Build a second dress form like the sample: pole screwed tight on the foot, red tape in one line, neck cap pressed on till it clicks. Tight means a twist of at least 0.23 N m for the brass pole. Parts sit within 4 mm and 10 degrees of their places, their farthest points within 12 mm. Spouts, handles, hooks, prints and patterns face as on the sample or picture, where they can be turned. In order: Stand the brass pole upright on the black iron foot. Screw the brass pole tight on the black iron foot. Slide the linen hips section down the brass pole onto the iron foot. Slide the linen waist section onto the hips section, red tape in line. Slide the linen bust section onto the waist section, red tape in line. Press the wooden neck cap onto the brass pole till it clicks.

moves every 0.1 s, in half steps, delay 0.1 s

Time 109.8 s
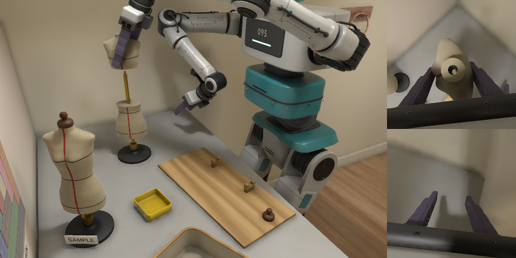C528 R485633545452567557577500564064e475543549 L440563484458590508519500598078e531512438

L498520505
L499520503
L500520500
L500518500
L500514500
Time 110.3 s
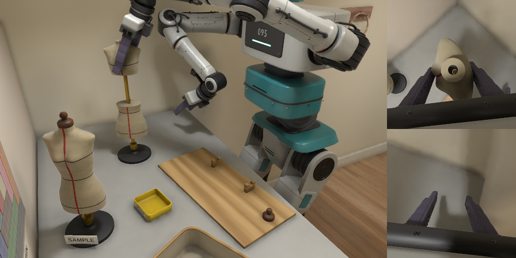C528 R485633545452567557577500564064e475543549 L440569484458590508518500598078e531514438

L502508499
L500508500
hold
hold
hold
L500508500
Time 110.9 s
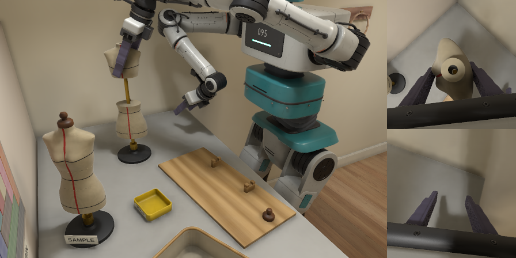C528 R485633545452567557577500564064e475543549 L440570484458590508518500598078e531515437

L502518499
L500534500
L500548500e496512495
L500560500e495516493
L499562498e493520492
